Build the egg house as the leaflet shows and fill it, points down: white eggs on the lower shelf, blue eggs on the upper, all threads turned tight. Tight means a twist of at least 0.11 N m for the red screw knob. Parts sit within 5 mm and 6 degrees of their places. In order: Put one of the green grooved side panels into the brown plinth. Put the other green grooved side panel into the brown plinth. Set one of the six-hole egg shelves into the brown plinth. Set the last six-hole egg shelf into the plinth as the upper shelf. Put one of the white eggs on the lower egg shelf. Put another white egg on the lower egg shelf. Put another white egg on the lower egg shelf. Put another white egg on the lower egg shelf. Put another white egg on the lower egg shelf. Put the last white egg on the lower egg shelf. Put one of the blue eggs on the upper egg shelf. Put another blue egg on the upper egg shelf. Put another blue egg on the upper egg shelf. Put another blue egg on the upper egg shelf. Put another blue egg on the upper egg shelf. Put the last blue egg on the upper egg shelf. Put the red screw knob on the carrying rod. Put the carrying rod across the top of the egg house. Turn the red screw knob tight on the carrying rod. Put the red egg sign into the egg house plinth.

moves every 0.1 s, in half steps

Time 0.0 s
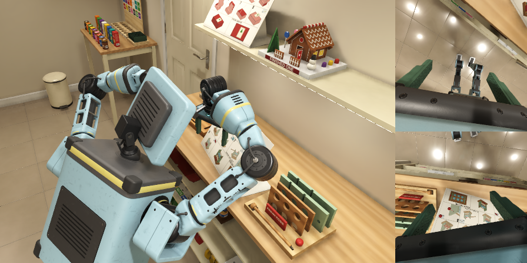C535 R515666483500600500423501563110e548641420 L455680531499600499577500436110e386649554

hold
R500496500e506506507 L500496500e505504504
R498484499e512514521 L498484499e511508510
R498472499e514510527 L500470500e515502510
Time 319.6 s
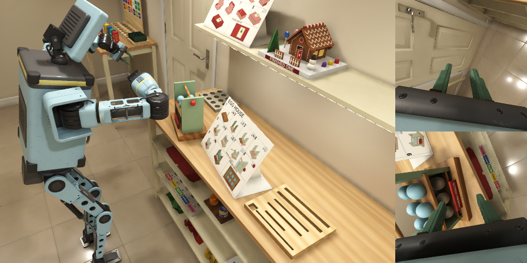C535 R452706600552585501416551480060e460656531 L395685716553573543442569456037e289650692

R480502490515488510500e510468461
R498506496511490509500e507486466
hold
hold
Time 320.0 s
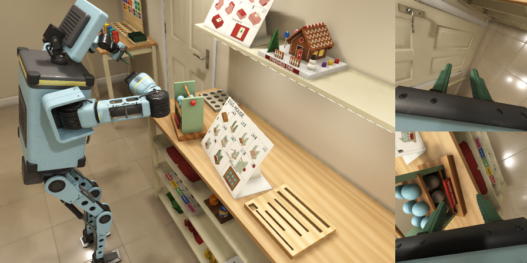C535 R449707598548587510415549479060e462652525 L395684715553572544443569456037e289650692

hold
hold
hold
hold
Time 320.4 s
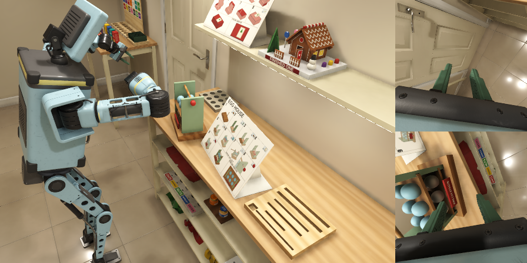C535 R449707598548587510415549479060e462652526 L395684716553573544442569456037e289650692

hold
hold
hold
hold
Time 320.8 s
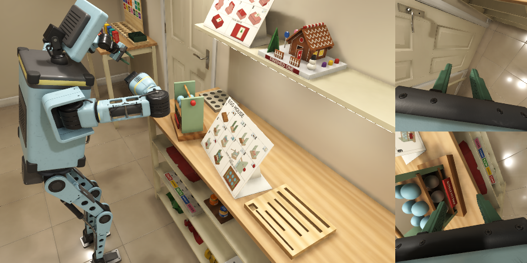C535 R449707598548587510415549479060e462652526 L395685716553573544442569456037e289650692

hold
hold
hold
hold
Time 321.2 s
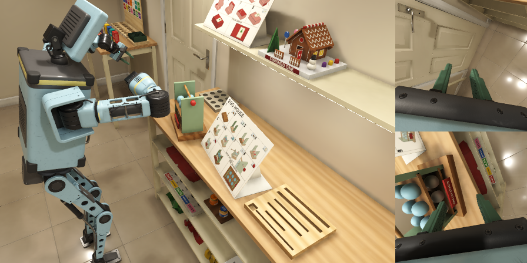C535 R449707598548587510415549479060e462652526 L395685716553573544442569456037e289650692

done
